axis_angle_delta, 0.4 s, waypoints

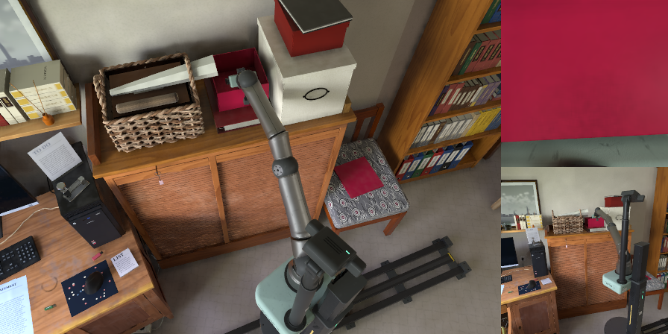R 784 -265 1371, 67 -31 -67, 42 91 0, 100. Base. Camera -219 470 2602, 42 -33 -84, -63 -77 -2

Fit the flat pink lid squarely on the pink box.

position: 0.1 0.0 1.8; rotation: -0.39 -0.92 0.01 3.4
base: 0.0 0.0 0.0
